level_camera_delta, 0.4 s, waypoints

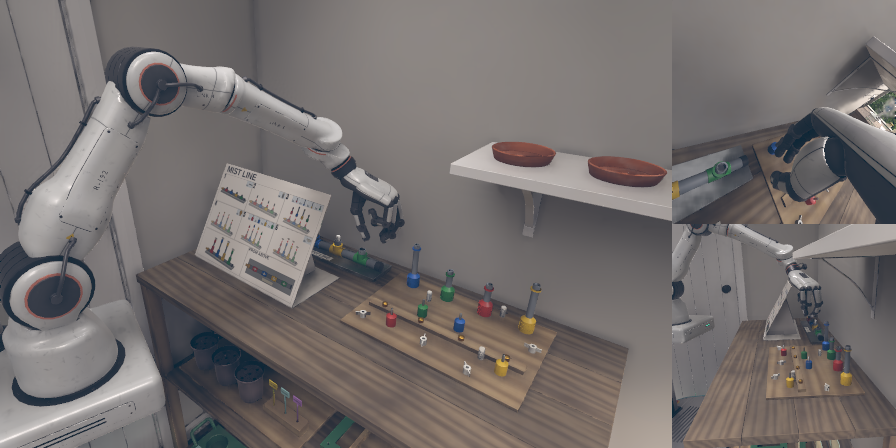R 110 483 1002, 3 100 -1, 100 -3 -2, 24, tips 21 44 177, 33 89 178, 9 90 178, -14 57 94, -31 55 84. Base. Camera 639, 1 41 91, 100 -2 0

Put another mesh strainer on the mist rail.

R584504376501480501501t500499500i500500500m500501500r500500499l500500500 B500500500
